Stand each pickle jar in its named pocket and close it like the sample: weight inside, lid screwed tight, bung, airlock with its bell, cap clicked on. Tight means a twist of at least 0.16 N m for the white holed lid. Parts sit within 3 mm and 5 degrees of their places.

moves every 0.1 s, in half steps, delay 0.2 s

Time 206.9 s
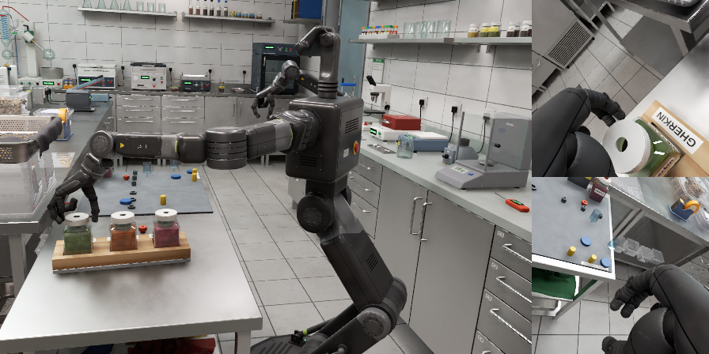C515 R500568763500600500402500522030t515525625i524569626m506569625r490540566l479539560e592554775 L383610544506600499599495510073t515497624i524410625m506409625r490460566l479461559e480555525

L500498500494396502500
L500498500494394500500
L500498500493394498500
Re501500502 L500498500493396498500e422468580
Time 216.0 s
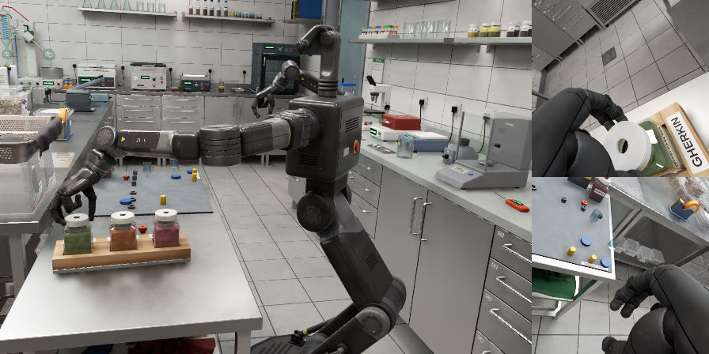C515 R500568763500600500402500522030t515525625i524569626m506569625r490540566l479539560e593554774 L382611544505600498595496532051t515486625i525420625m506420625r490459557l478459552e477554527

L502500501506586498500
L502500501506586498500
L502500501505588496500
L503500503505582496500
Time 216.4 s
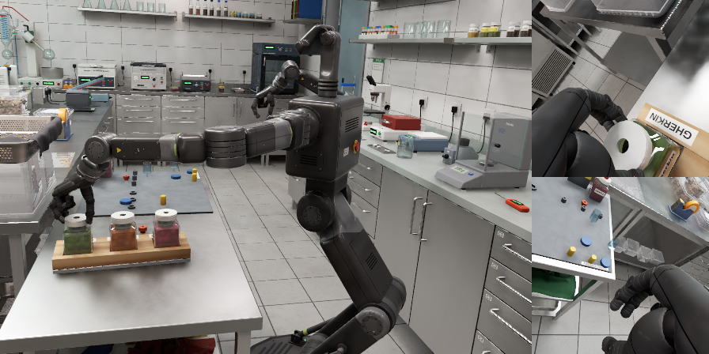C515 R500568763500600500402500522030t515525625i524569626m506569625r490540566l479539560e593554774 L382611544504600499596496473051t518486625i524420625m505421624r490458556l478458551e480554525

L506498505503556497500t497453483m501521494r500499500
Lt491454483i499527494
Lt490454483m502518495
hold
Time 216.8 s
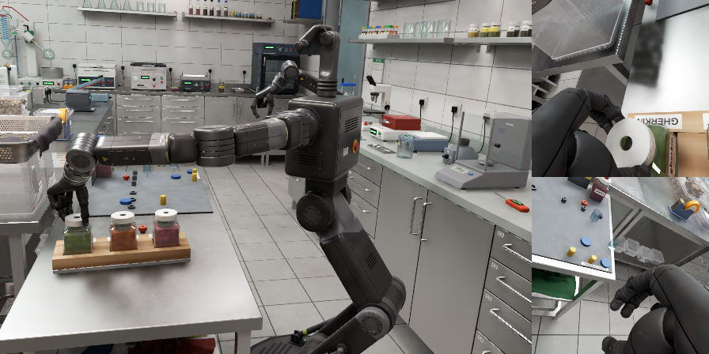C515 R500568763500600500402500522030t515525625i524569626m506569625r490540566l479539560e593554774 L381611543504600499576497435049t525485624i522419625m504424624r490458556l478458551e473555530

Lt491455484i499526495m502517496
L509500508499504498500t495478496i500513499m501508499
L509500508500500500500t502500500i501500500m500501500
Lt502501500i501500500m500499500
